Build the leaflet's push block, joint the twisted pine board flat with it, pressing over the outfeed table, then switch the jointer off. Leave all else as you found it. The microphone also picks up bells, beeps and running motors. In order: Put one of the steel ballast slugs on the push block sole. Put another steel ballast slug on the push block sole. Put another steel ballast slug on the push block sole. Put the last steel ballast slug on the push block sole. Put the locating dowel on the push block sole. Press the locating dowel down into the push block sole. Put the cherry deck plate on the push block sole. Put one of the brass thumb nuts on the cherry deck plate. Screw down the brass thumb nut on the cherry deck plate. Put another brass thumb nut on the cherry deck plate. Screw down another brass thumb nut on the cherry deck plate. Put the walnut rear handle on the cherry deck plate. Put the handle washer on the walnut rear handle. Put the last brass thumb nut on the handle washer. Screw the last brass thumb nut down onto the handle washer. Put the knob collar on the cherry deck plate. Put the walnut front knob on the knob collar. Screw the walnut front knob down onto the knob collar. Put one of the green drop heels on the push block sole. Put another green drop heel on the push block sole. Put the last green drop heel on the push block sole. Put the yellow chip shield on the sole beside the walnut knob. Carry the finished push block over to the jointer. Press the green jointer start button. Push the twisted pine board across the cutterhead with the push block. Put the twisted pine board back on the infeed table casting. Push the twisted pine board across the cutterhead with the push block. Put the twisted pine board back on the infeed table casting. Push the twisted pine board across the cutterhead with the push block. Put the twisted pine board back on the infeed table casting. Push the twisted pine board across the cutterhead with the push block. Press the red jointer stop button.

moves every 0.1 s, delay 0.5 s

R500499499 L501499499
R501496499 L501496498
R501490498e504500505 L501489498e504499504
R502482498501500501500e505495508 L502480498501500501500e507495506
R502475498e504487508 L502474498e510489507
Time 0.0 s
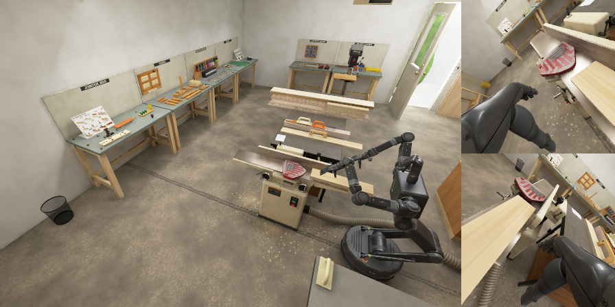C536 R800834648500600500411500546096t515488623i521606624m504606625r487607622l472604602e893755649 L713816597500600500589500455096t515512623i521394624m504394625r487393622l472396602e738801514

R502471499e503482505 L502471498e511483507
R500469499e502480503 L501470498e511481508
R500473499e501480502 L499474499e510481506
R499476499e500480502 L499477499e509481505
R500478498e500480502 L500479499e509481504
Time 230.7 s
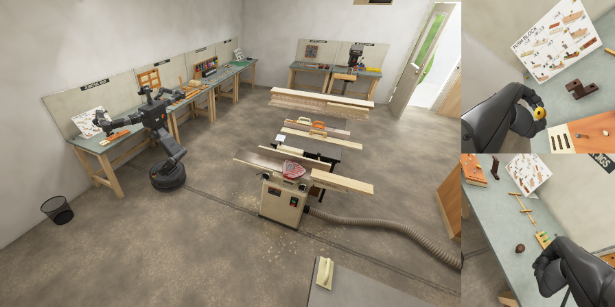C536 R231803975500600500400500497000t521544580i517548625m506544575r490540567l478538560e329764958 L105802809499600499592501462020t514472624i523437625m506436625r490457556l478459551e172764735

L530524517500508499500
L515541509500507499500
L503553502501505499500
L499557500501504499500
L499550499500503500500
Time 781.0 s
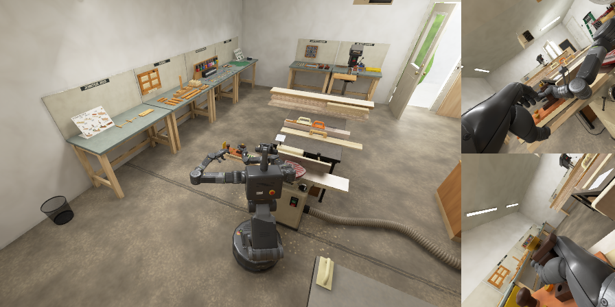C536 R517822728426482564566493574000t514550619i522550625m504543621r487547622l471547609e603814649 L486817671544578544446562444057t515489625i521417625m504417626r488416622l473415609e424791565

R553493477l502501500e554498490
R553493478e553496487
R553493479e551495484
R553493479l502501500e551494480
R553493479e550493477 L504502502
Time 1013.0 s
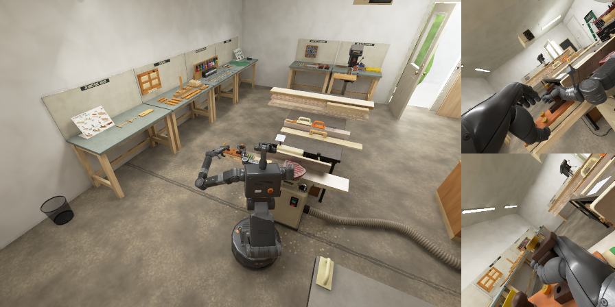C536 R516829732428489568569488571000t515549620i522549625m505547623r487547622l473553608e600836645 L485816684544578544446562444058t515490624i521417625m504417625r487417621l473414609e430827584

hold
hold
hold
hold
hold
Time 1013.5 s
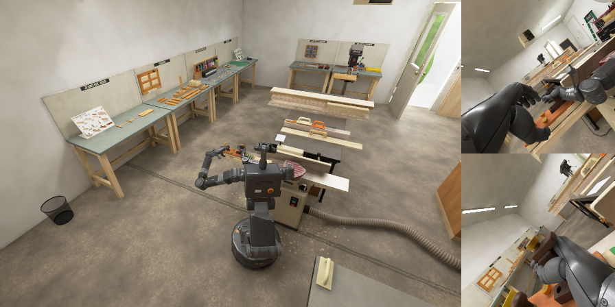C536 R516829732428489568569488571000t515549620i522549625m505547623r487547622l473553608e600836645 L485816684544578544446562444058t515490624i521417625m504417625r487417621l473414609e430827584

hold
hold
hold
hold
hold
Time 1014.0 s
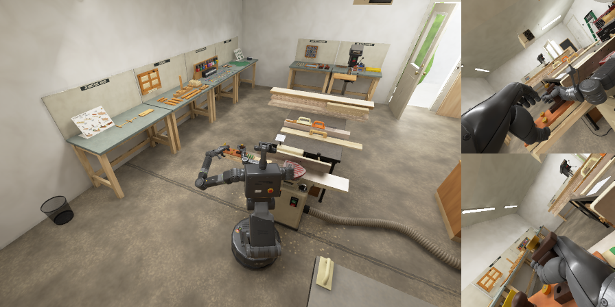C536 R516829732428489569569488571000t515549620i522549625m505547623r487547622l473553608e600836645 L485816684544578544446562444058t515490624i521417625m504417625r487417621l473414609e430827584

hold
hold
hold
hold
hold
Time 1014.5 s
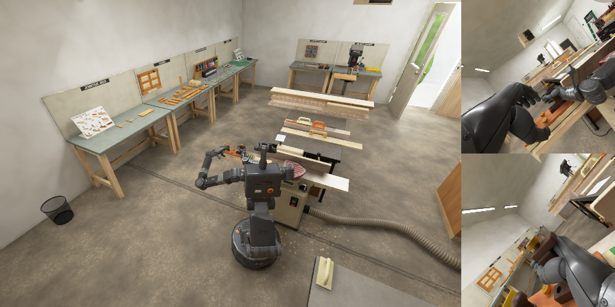C536 R516829732428489569569488571000t515549620i522549625m505547623r487547622l473553608e600836645 L485816684544578544446562444058t515490624i521417625m504417625r487417621l473414609e430827584

hold
hold
hold
hold
hold
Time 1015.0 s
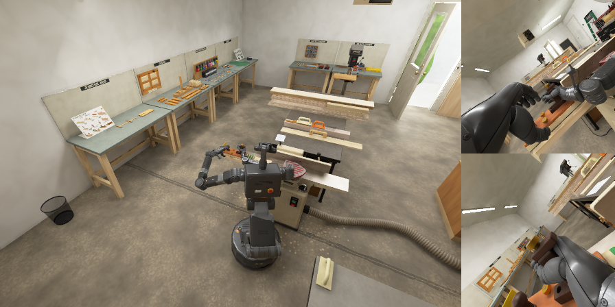C536 R516829732428489569569488571000t515549620i522549625m505547623r487547622l473553608e600836645 L485816684544578544446562444058t515490624i521417625m504417625r487417621l473414609e430827584

hold
hold
hold
hold
hold
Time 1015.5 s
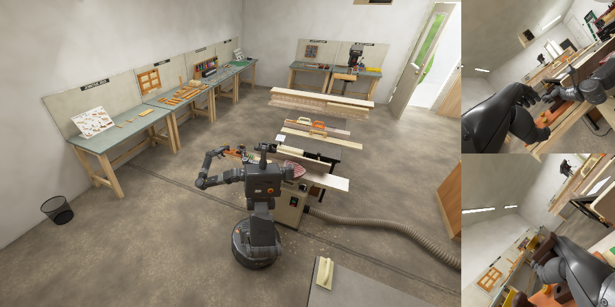C536 R516829732428489569569488571000t515549620i522549625m505547623r487547622l473553608e600836645 L485816684544578544446562444058t515490624i521417625m504417625r487417621l473414609e430827584

hold
hold
hold
hold
hold
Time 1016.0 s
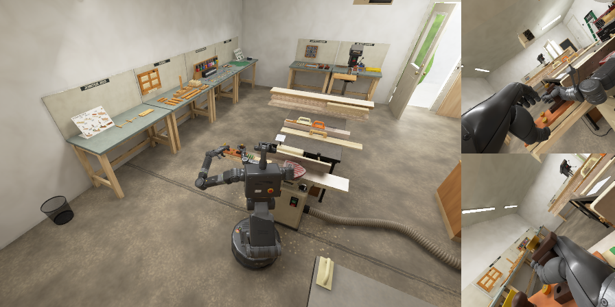C536 R516829732428489569569488571000t515549620i522549625m505547623r487547622l473553608e600836645 L485816684544578544446562444058t515490624i521417625m504417625r487417621l473414609e430827584

hold
hold
hold
hold
hold
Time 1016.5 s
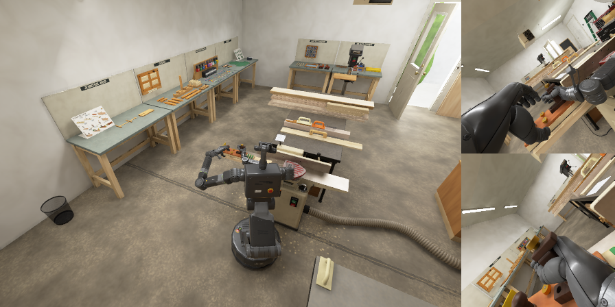C536 R516829732428489569569488571000t515549620i522549625m505547623r487547622l473553608e600836645 L485816684544578544446562444058t515490624i521417625m504417625r487417621l473414609e430827584

hold
hold
hold
hold
hold
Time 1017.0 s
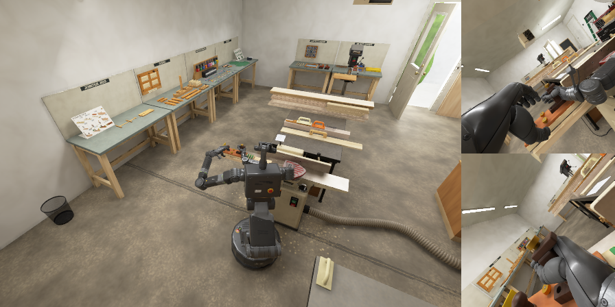C536 R516829732428489569569488571000t515549620i522549625m505547623r487547622l473553608e600836645 L485816684544578544446562444058t515490624i521417625m504417625r487417621l473414609e430827584

hold
hold
hold
hold
hold
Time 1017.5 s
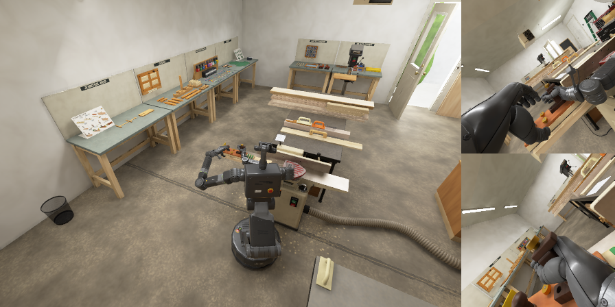C536 R516829732428489569569488571000t515549620i522549625m505547623r487547622l473553608e600836645 L485816684544578544446562444058t515490624i521417625m504417625r487417621l473414609e430827584

hold
hold
hold
hold
hold
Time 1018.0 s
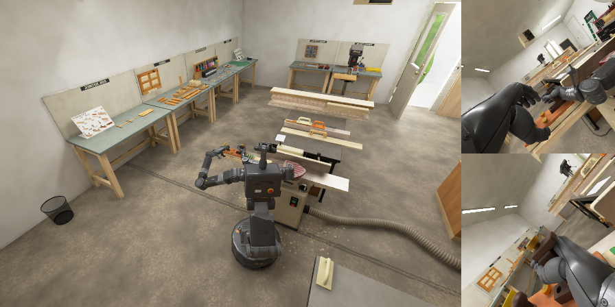C536 R516829732428489569569488571000t515549620i522549625m505547623r487547622l473553608e600836645 L485816684544578544446562444058t515490624i521417625m504417625r487417621l473414609e430827584

hold
Re490501497
Re491492503
Re491486506
Re489485506
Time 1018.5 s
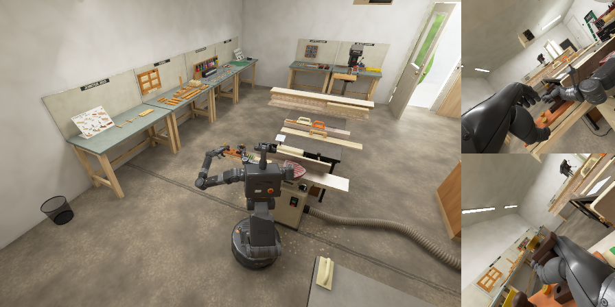C536 R516829732428489569569488571000t515549620i522549625m505547623r487547622l473553608e600836645 L485816684544578544446562444058t515490624i521417625m504417625r487417621l473414609e430827584

Re487485505
Re485485504
Re483485503
Re481486501
Re481488500
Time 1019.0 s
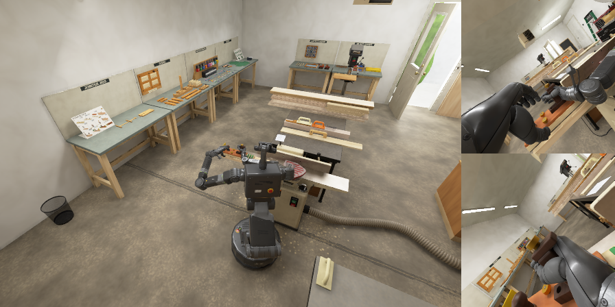C536 R516829732428489569569488571000t515549620i522549625m505547623r487547622l473553608e601830648 L485816684544578544446562444058t515490624i521417625m504417625r487417621l473414609e430828584

hold
hold
hold
hold
hold
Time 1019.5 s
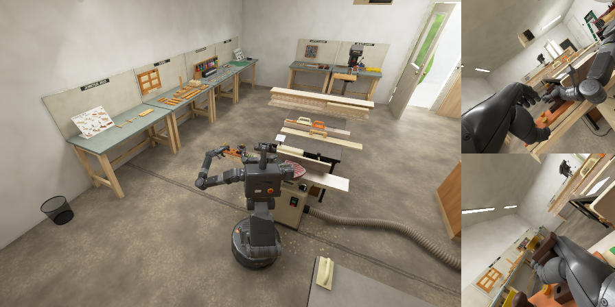C536 R516829732428489569570488571000t515549620i522549625m505546623r487547622l473553608e600817654 L485816684544578544446562444058t515490624i521417625m504417625r487417621l473414609e430827584

hold
hold
hold
hold
hold
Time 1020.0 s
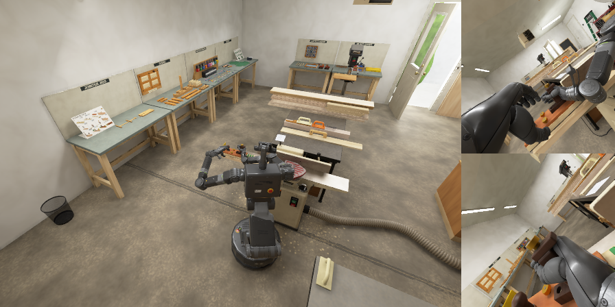C536 R516829732428489569570488571000t515549620i522549625m505546623r487547622l473553608e599814654 L485816684544578544446562444058t515490624i521417625m504417625r487417621l473414609e430828584

hold
hold
hold
hold
hold
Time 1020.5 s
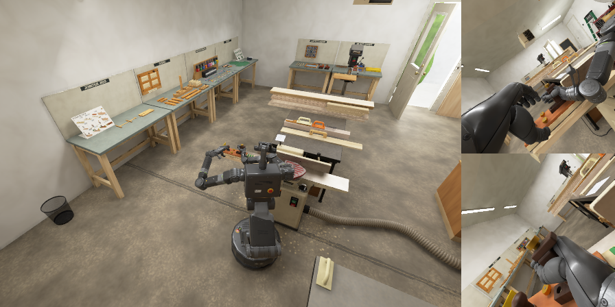C536 R516829732428489569570488571000t515549620i522549625m505546623r487547622l473553608e599814654 L485816684544578544446562444058t515490624i521417625m504417625r487417621l473414609e430828584

hold
R496503493502501510500
R496494493502502511500e491514494
R496481493503503512500e493516494
R499468492503504512500e497515495
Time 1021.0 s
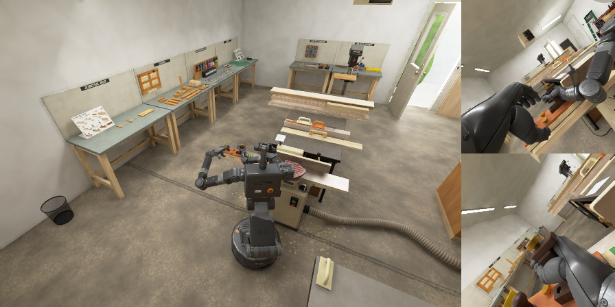C536 R516829732428489569570488571000t515549620i522549625m505546623r487547622l473553608e599814654 L485816684544578544446562444058t515490624i521417625m504417625r487417621l473414609e430828584

R514463488504504511500l503500500e513514497
R531472484l502500501e531517498
R545485481e546524496
R551491480l501500500e552520495
R553493479l501499500e554511494
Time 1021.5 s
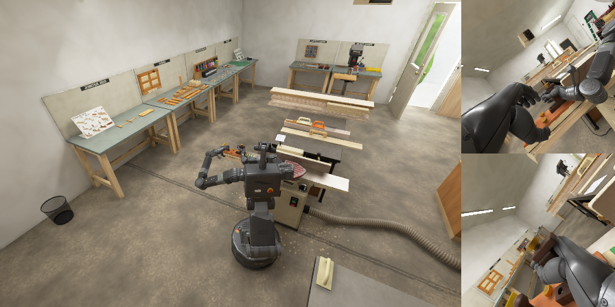C536 R516827731430486570571492570000t514549620i522548625m505546623r487547622l471552608e600816654 L484817685544578544446562444058t515490624i521417625m504417625r487417621l473414609e430828584

R552493478e553503493
R551493476l502499500e552500490
R552493476l503499500e553498487
R553493477e552496484
R553494478l502499500e551495481 L502500499
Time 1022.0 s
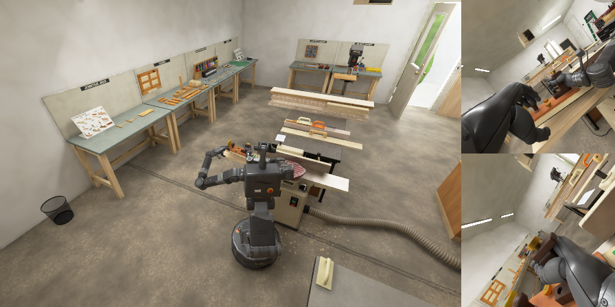C536 R534819723434480572574495567000t514549620i522548625m505547623r487547622l471552608e617825652 L485816684544578544445562444058t515490624i521417625m504417625r487417621l473414609e430827584

R552494478e550493478 L505503499
R551494478e548491475 L508506499501500500500
R551493478e547488471 L514512499
R552494478l502499500e547486467 L518516500502499499500
R552494478e545484463 L521518500502498499500
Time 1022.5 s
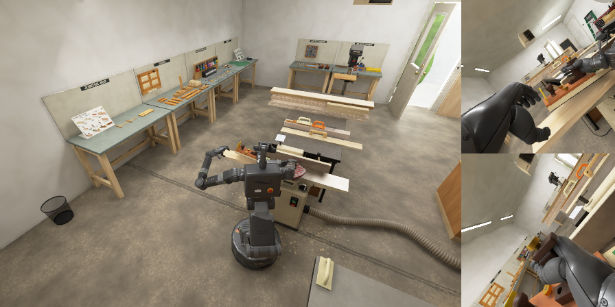C536 R561818712434480572574494567000t514549620i522548625m505547623r487547622l472551609e645826646 L485817684544578544446562444058t515490624i521417625m504417625r487417621l473414609e430827584

R552495478e542482460 L520517500502498498500
R554494478e540479455 L516514500
R554495478l502499500e537477452 L511510500
R553495478e533475450 L506504499501500500500
R552496478e528473449
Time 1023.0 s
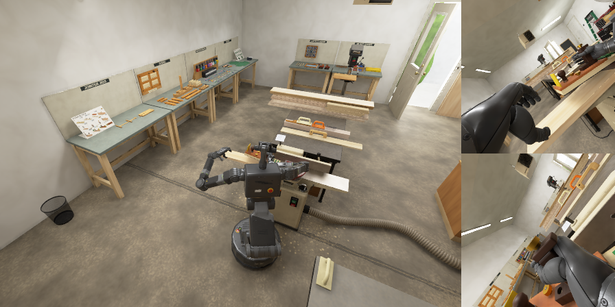C536 R587818701433479572574494567000t514549620i522548625m505547623r487547622l471550609e670821632 L491822685544577546447564445058t515490624i521417625m504417625r487417621l473414609e432830584

R552496478e522472448
R552495478l502499500e516471449
R553495478 L499500499
R553495478
R553495479
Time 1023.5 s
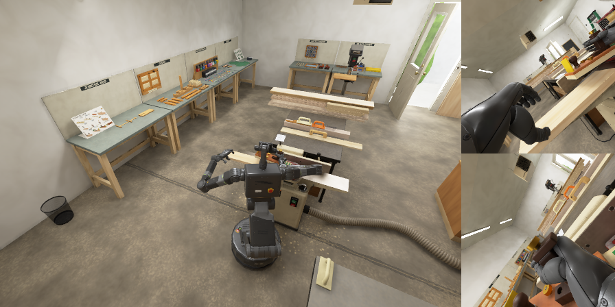C536 R614817690433479571574494567000t514549620i522548625m505547623r487547622l471548609e689810608 L497828685545575548448566445058t515490624i521417625m504417625r487417621l473414609e434835584

R550495479
R540495483
R529496487
R515495493
hold
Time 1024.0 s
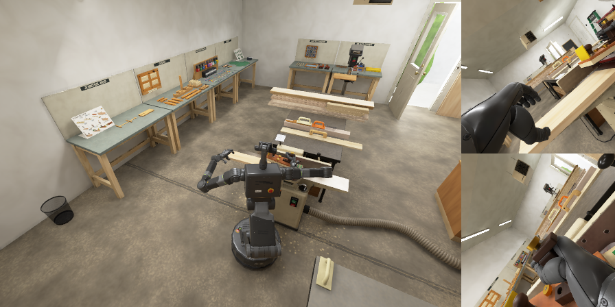C536 R641817679433479571574494567000t514549620i522548625m505547623r487547622l471547609e697795582 L497828685545575548448566445058t515490624i521417625m504417625r487417621l473414609e434835584

hold
R497496501
R498496500
R498496499500500502500
hold
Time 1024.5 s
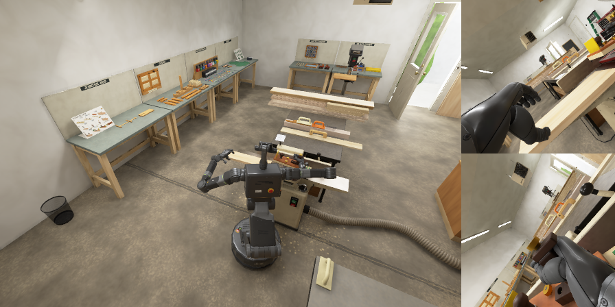C536 R657817672433479571574494567000t514549620i522548625m505547623r487547622l471547609e697785568 L497828685545575548448566445058t515490624i521417625m504417625r487417621l473414609e434835584

R498495499500500502500 L497499499
Re500504498 L497500499
hold
Rl503499499
R499496500 L499499499
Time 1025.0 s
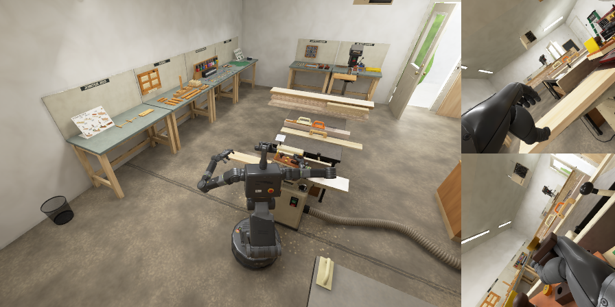C536 R657817672433478571574494567000t514549620i522548625m505547623r487547622l471547609e697785568 L497828685545575548448566445058t515490624i521417625m504417625r487417621l473414609e434835584

hold
Rl501501500
hold
hold
Rl502500500
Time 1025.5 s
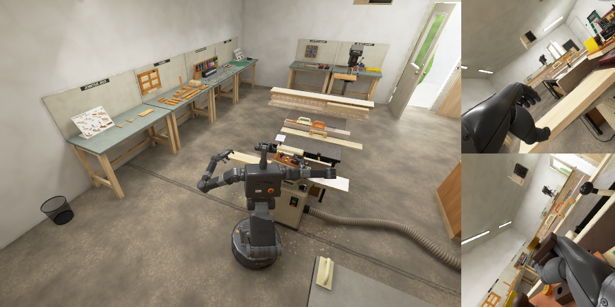C536 R657817672433478571574494567000t514549620i522548625m505547623r487547622l471547608e697785568 L497828685545575548448566445058t515490624i521417625m504417625r487417621l473414609e434835583

hold
Rl503500500
hold
hold
hold
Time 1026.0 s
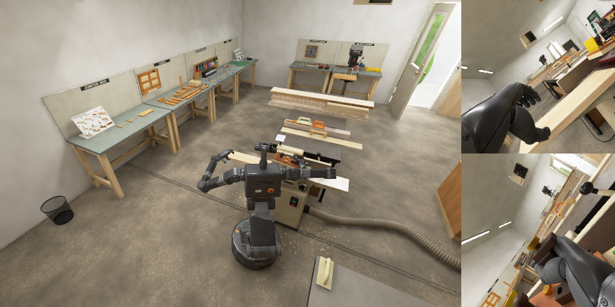C536 R657817672433478571574495567000t514549620i522548625m505547623r487547622l471547608e697785568 L497828685545575548448566445058t515490624i521417625m504417625r487417621l473414609e434835583

hold
hold
hold
Rl501500500
hold
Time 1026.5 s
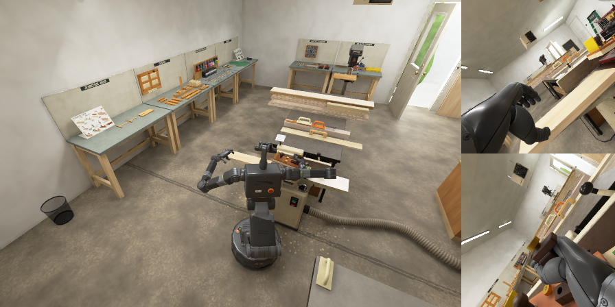C536 R657817672433478571574495567000t514549620i522548625m505547623r487547622l471547608e697785568 L497828685545575548448566445058t515490624i521417625m504417625r487417621l473414609e434835583

hold
Rl502500500
Rl503500500
hold
hold
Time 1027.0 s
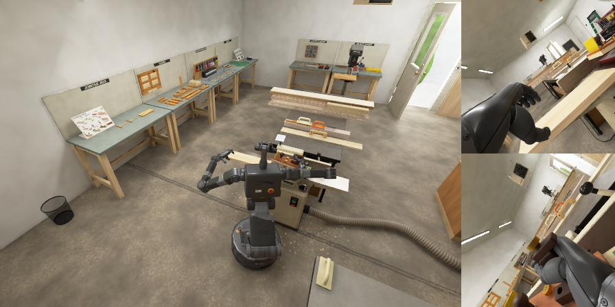C536 R657817672433478571574495567000t514549620i522548625m505547623r487547622l471547608e697785568 L497828685545575548448566445058t515490624i521417625m504417625r487417621l473414609e434835583

hold
hold
hold
hold
hold
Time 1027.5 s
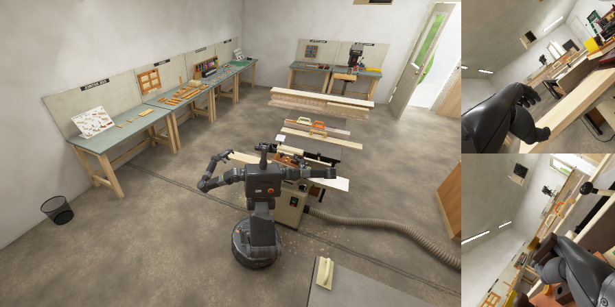C536 R657817672433478571574495567000t514549620i522548625m505547623r487547622l471547608e697785568 L497828685545575548448566445058t515490624i521417625m504417625r487417621l473414609e434835583

hold
hold
hold
hold
hold
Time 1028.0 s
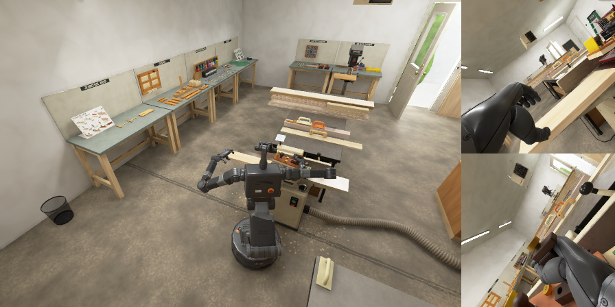C536 R657817672433478571574495567000t514549620i522548625m505547623r487547622l471547608e697785568 L497828685545575548448566445058t515490624i521417625m504417625r487417621l473414609e434835583

hold
hold
Rl501500500
hold
hold
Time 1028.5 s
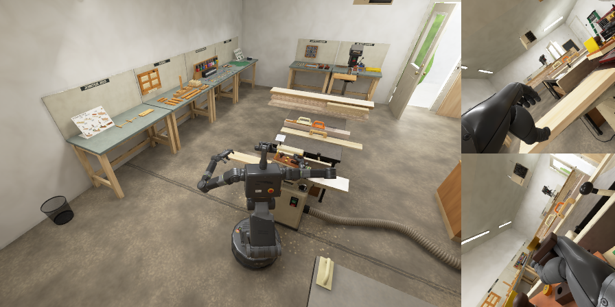C536 R657817672433478571574495567000t514549620i522548625m505547623r487547622l471547608e697785568 L497828685545575548448566445058t515490624i521417625m504417625r487417621l473414609e434835583

Rl503500500
hold
hold
hold
Rl502500500
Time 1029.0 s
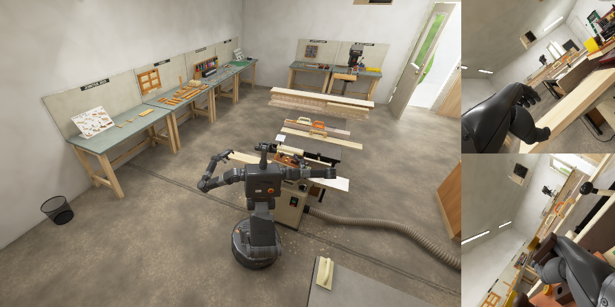C536 R657817672433478571574495567000t514549620i522548625m505547623r487547622l470547608e697785568 L497828685545575548448566445058t515490624i521417625m504417625r487417621l473414609e434835583

hold
hold
hold
hold
hold
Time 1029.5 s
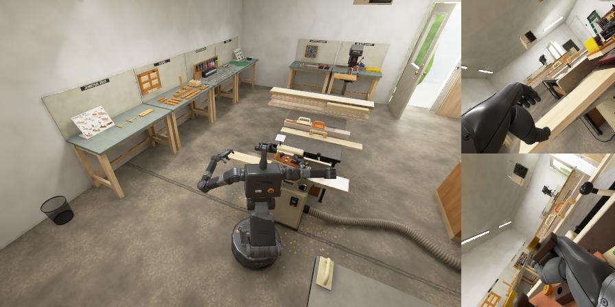C536 R657817672433478571574495567000t514549620i522548625m505547623r487547622l471547608e697785568 L497828685545575548448566445058t515490624i521417625m504417625r487417621l473414609e434835583

hold
hold
hold
hold
hold
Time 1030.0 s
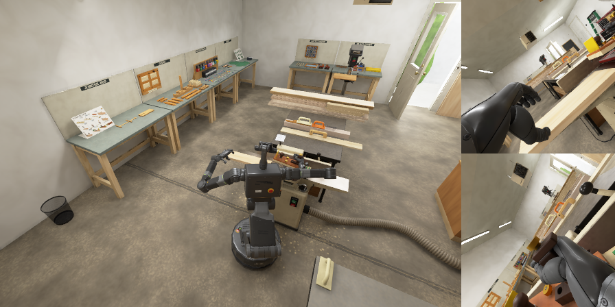C536 R657817672433478571574495567000t514549620i522548625m505547623r487547622l471547608e697785568 L497828685545575548448566445058t515490624i521417625m504417625r487417621l473414609e434835583

hold
hold
hold
hold
hold
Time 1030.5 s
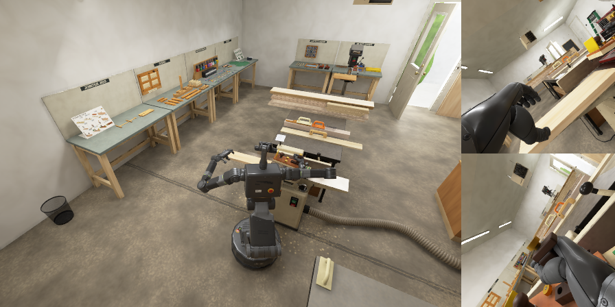C536 R657817672433478571574495567000t514549620i522548625m505547623r487547622l471547608e697785568 L497828685545575548448566445058t515490624i521417625m504417625r487417621l473414609e434835583

hold
hold
hold
hold
hold
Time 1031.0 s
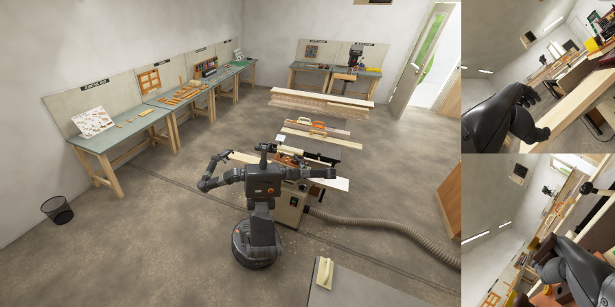C536 R657817672433478571574495567000t514549620i522548625m505547623r487547622l471547608e697785568 L497828685545575548448566445058t515490624i521417625m504417625r487417621l473414609e434835583

hold
hold
hold
hold
hold
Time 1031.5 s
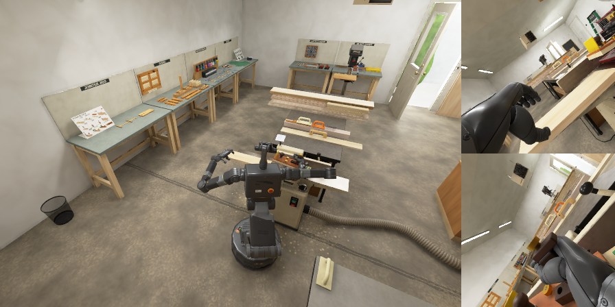C536 R657817672433478571574495567000t514549620i522548625m505547623r487547622l471547608e697785568 L497828685545575548448566445058t515490624i521417625m504417625r487417621l473414609e434835583

hold
L506508500502498498500
L514518501505495496500
L525531503508492494500
L532538504511490493500
